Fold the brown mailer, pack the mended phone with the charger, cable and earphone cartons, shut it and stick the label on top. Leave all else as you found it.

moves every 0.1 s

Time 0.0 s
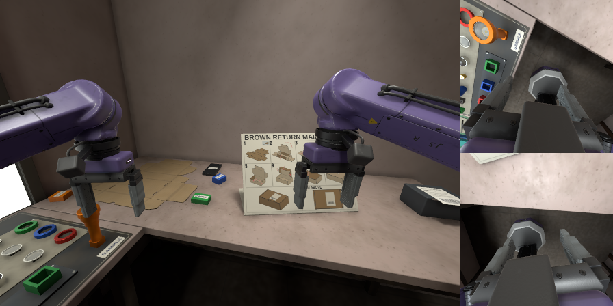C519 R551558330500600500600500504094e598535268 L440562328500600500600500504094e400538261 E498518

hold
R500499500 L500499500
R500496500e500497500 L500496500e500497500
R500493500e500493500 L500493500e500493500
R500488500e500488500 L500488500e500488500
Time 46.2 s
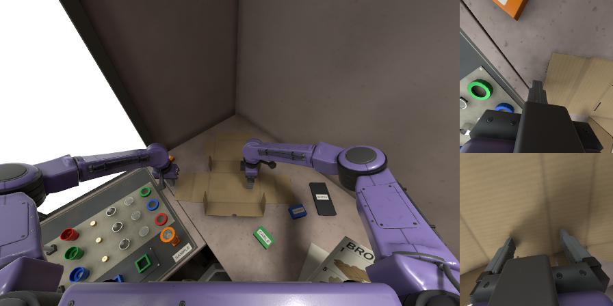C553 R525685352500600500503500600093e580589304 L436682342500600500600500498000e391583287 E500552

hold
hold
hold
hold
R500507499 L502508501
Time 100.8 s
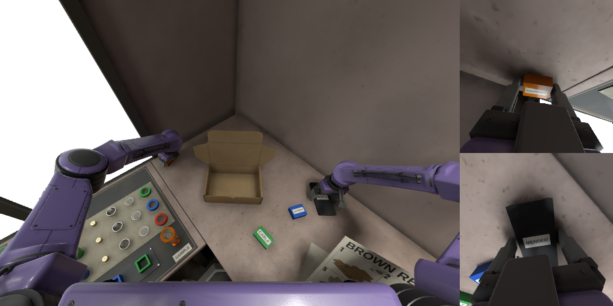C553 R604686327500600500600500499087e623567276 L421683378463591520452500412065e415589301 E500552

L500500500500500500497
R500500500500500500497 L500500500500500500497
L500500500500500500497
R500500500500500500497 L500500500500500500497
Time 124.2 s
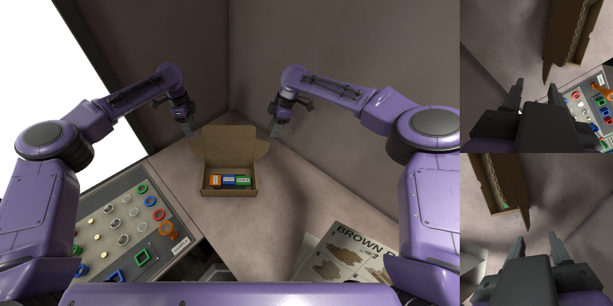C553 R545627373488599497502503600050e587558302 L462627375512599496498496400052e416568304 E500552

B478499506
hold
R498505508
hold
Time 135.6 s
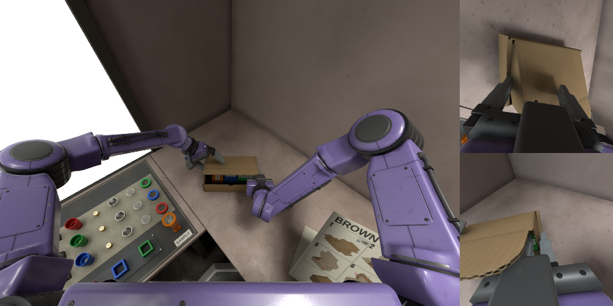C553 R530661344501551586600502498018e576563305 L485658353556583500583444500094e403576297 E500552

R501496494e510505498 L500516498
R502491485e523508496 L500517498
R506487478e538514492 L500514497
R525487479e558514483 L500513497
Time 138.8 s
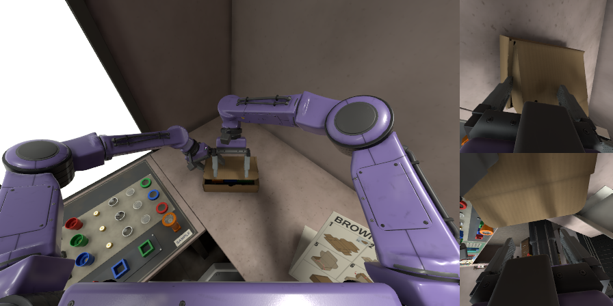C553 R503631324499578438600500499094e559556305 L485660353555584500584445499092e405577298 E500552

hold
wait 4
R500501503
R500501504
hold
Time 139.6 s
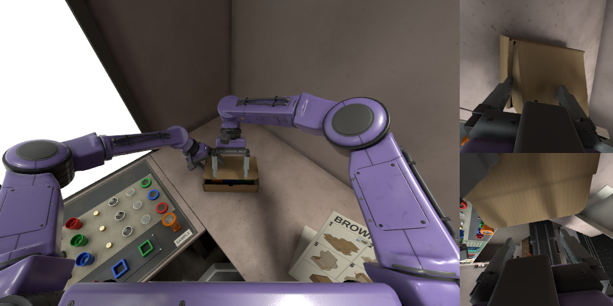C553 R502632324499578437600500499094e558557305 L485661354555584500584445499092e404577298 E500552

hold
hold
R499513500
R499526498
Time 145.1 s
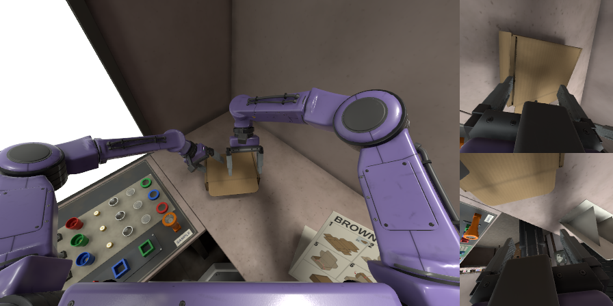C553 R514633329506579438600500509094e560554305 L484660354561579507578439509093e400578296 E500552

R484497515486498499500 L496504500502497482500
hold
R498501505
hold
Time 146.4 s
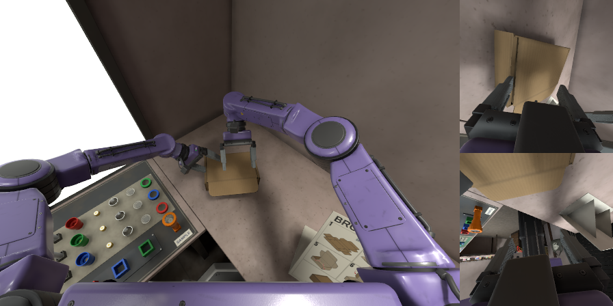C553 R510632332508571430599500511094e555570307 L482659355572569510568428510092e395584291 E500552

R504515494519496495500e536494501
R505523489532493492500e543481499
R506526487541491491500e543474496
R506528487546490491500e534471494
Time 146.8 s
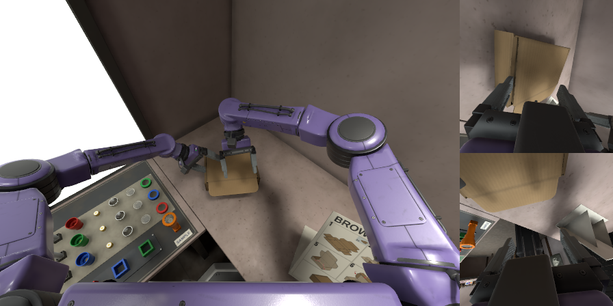C553 R511636329515583446599491514094e566566307 L482659355572569510568428510092e395584291 E500552

R506528487547489491500e522471493
R505528487548489491500e508471493
R505527488547489491500e491473494
R503530488545491496500e484481496
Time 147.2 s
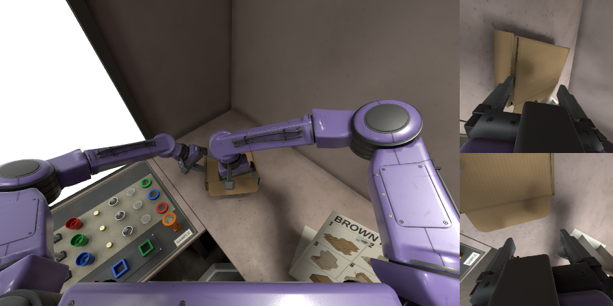C553 R514646324531595502594469514094e570557305 L482658355572569510568428510092e395584291 E500552

R501536487540492504500e487493499
R498546488535494517500e501511503
R495556490529494530500e520531506
R492559496521495533500e525546506
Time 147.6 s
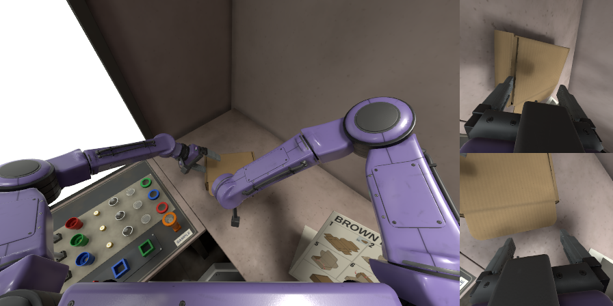C553 R514659321519588543597475508094e569558306 L483658355572569510568427510092e395584291 E500552

R492558505515495529500
R493550514510497519500
R495540520507498510500
R497527519
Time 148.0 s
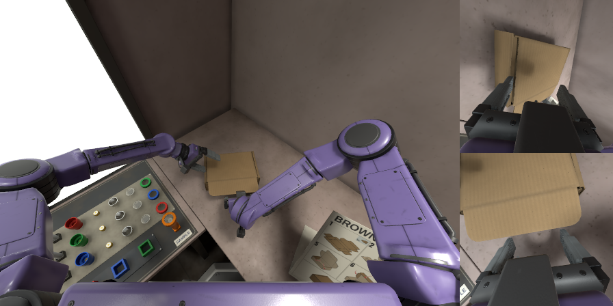C553 R511675322495583555599499510094e574572307 L482658355572569510568428510092e395584291 E500552

hold
R500507508
hold
hold
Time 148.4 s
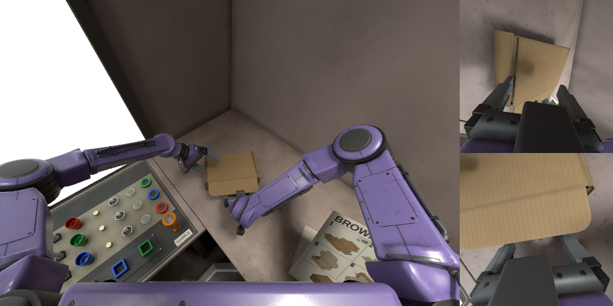C553 R511678325494582557599500511094e573575307 L482658355572569510568428510092e395584291 E500552

hold
R501494503
R501486503
R501474503499500500500
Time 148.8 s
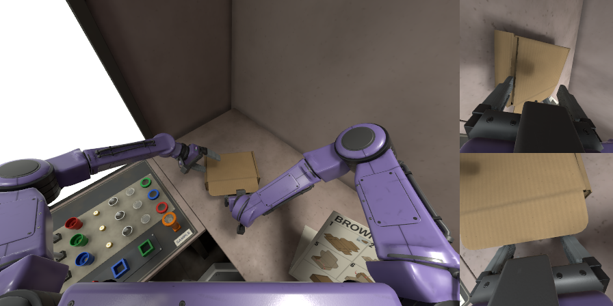C553 R511676325494582557599500511094e574574307 L482658355572569510568428510092e395584291 E500552

R500465503497500500500
R500456506494500500500
R500451509492500499500
R499448514490500499500e517457488
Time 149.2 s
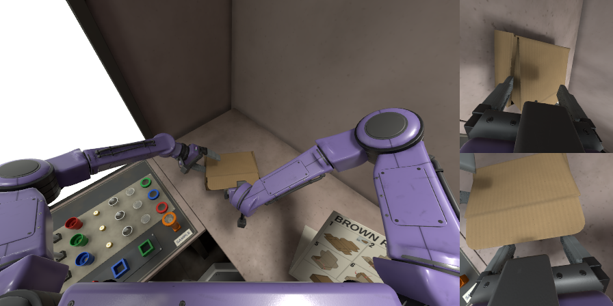C553 R511662327494585552599500511094e578563305 L482658355572569510568428510092e395584291 E500552

R498448518488500499500e517462487
R498450522485500498500e515467487
R497453525483500498500e513473488
R496457527481500498500e508481491
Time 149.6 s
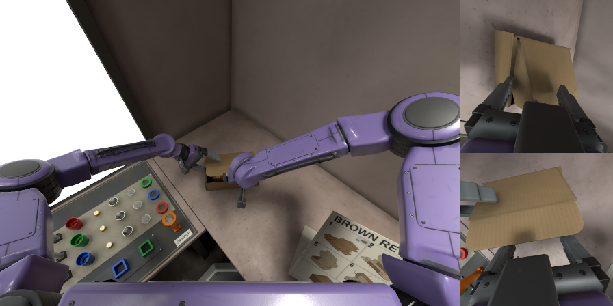C553 R511647333497592539599499511094e583552302 L482659355572569510568428510092e395584291 E500552

R496462526480500499500e502492496
R497474516478500499500
R499487503477500499500
R500497493478500499500
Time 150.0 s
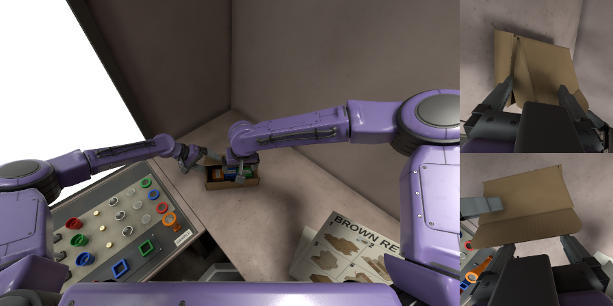C553 R510639336498599516599500511094e583550301 L482658355572569510568427510093e395584291 E500552

R501502489480500499500
R501505488482500498500
R501505488482500498500
R501503490482500498500e493512506
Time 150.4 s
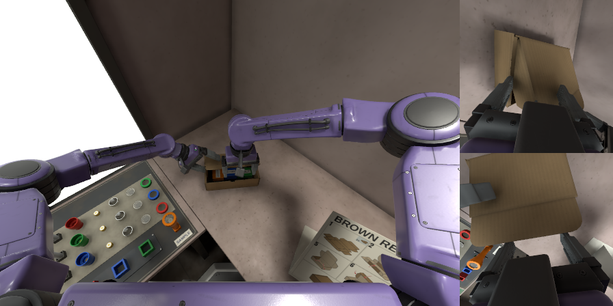C553 R511640332500600499599500511094e581553302 L482658355572569510568427510092e395584291 E500552

R501501491481500498500e492513506
R501499493480500498500e489514507
R501497494479500498500
R501495497478500498500
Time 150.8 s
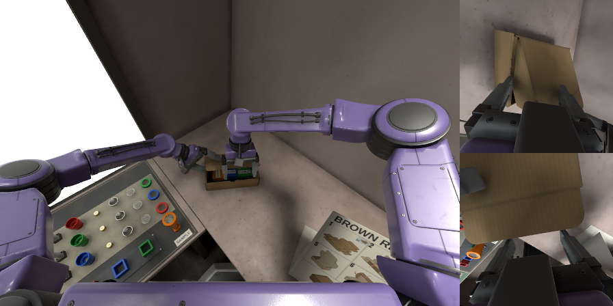C553 R511639329503597475599500511094e578557304 L482658355572569510568427510092e395584291 E500552

R501494499478500498500
R500493501478500498500
R500492502478500498500
R500491506478500498500
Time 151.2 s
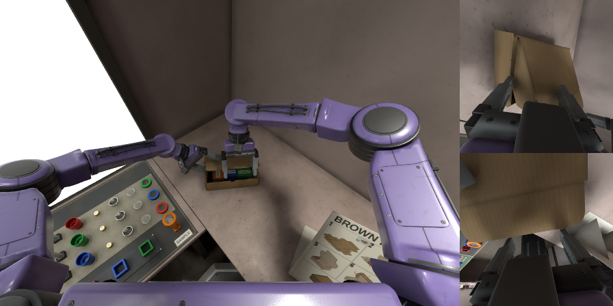C553 R511636328505588453599500511094e572560306 L482658355572569510568427510092e395584291 E500552

R499491509478500497500
R499490512478500498500
R498490513480500498500
R499493510486499499500
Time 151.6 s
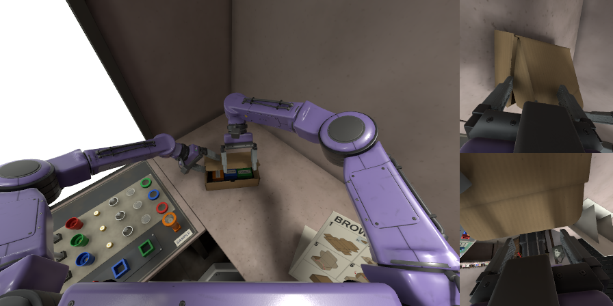C553 R511633331507575434599500510094e561566307 L482658355572569510568427510092e395584291 E500552

R499497507
hold
R500501503499500500500
hold
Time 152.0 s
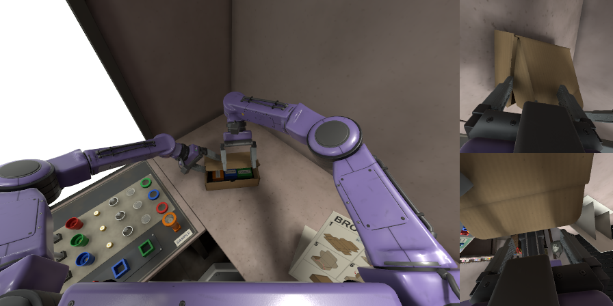C553 R511632332508572431599500511094e556569307 L482659355572569510568427510092e395584291 E500552

R501501502
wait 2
R500509499497500500500
R501517496495500499500
R501525492497500499500e503515501
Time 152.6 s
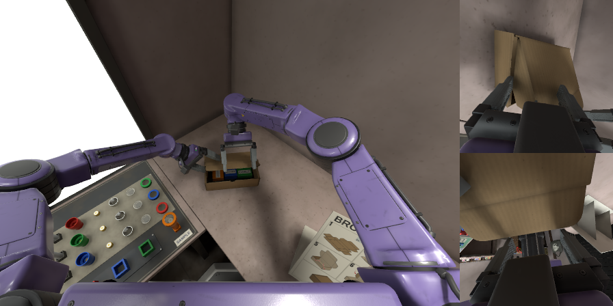C553 R511633332508571430599500511094e555571307 L482659355572569510568427510092e395584291 E500552

R501528489502500500500e514508502
R501530490509500501500e525502502
R501533492514500502500e529496501
R501533496519500503500e531491500
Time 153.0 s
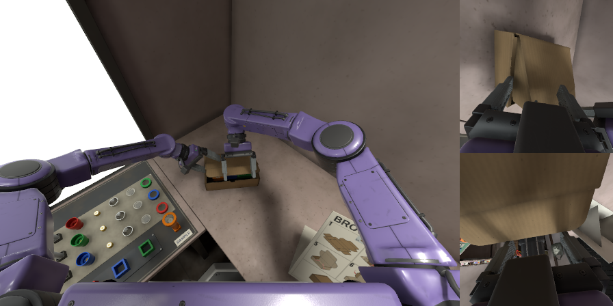C553 R511643328508575434599499511094e561572308 L482659355572569511568428510092e395584292 E500552

R501532499521500503500e530491499
R500523502517500503500
R500514504511501502500
hold
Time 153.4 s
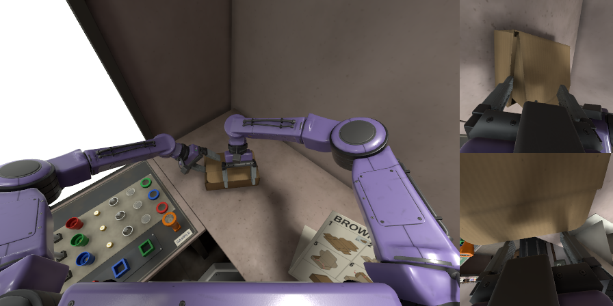C553 R511651326506586449599500512094e568570308 L482659355572569511568428510092e395584292 E500552

R499503506
hold
hold
R500511499495500499500
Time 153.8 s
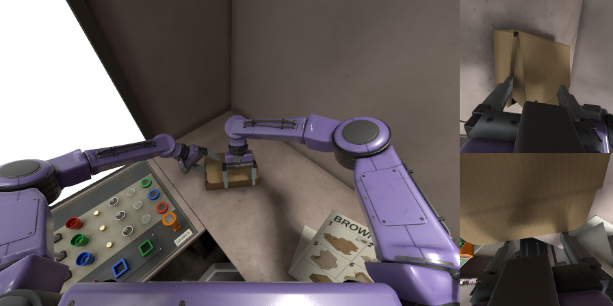C553 R511651326506586450599500511094e569570308 L482659355572569511568428509092e395584292 E500552

R502521493489500499500
R502532490486500498500
R502537492487500498500
R501540495492500499500
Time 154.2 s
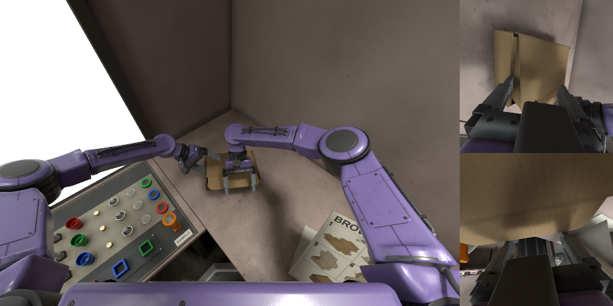C553 R512658323507580440599500512094e565577308 L483659355572569510568427510092e395584291 E500552

R501541498499500500500e493527498
R500539502509500501500
R500536506517500502500
R500532510522500502500
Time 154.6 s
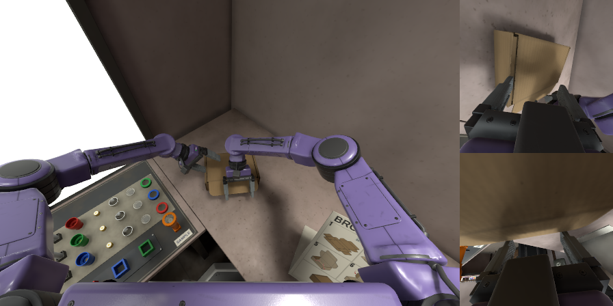C553 R512672322506584446599500512094e564583308 L482658355572569510568428510092e395584291 E500552

R499528514525500503500
R499525517526500503500e515489500
R498521519526500503500e512488500
R498516520526500503500e510486500
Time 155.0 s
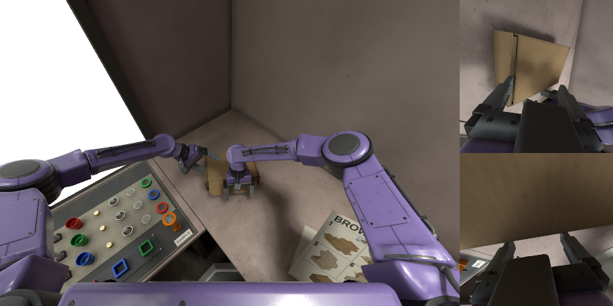C553 R512679326504596471599499512094e568580308 L482658355572569511568427510092e395584292 E500552

R498512520525501503500e508483500
R498507518525501503500e505481500
R498504515524501503500
R498501511518500503500
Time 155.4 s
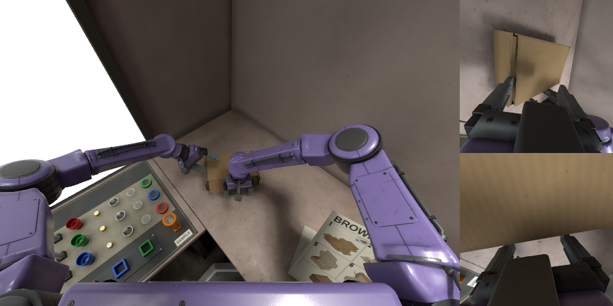C553 R511682331501600497599499512094e570575308 L482659355572569511568427510092e395585291 E500552

hold
hold
hold
hold
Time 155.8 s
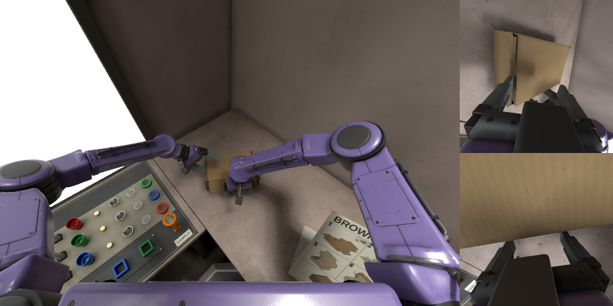C553 R511682331500600503599500513094e570573308 L482659355572569511568427510092e395585291 E500552

hold
R500502505508501501500
R501504506516500502500
R501503508522500503500e491483499
R501500509524500503500e490485499
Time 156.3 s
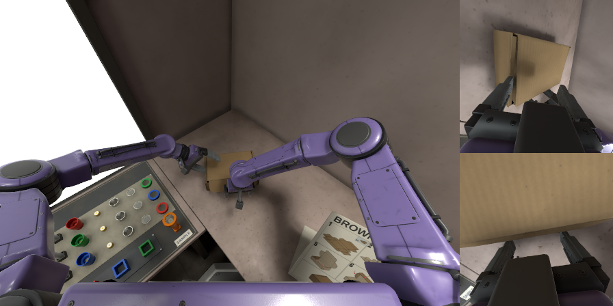C553 R511683332498599516599500513094e569569308 L483659355572569511568427510092e395585292 E500552

R500494509523500503500
R499487510520500503500
R499481509
R499477508504500501500
